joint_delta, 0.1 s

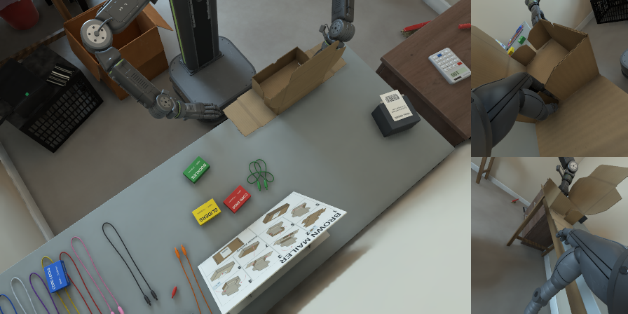R joints 78 80 -109 96 148 -40 -91, 438 -332 761, 9 22 -97, 41 88 24, 81, tips 13 -30 91, 18 109 91, 3 110 92, -11 109 89, -26 105 70. L joints 86 38 -105 78 125 -49 -66, 561 122 795, 5 0 -100, -5 100 0, 0, tips 15 -36 103, 17 -46 104, 3 -47 103, -11 -48 101, -24 -46 92. Torso joints 623. Base. Camera 981 -598 1939, -26 21 -94, 60 80 1

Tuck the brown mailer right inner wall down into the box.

R375445555421665495310500t500499498i500501499m500501499r500502498l500501499 L494496498493499502496500t501485494i500508497m500501499r500500500l500501500 T498 B500500500
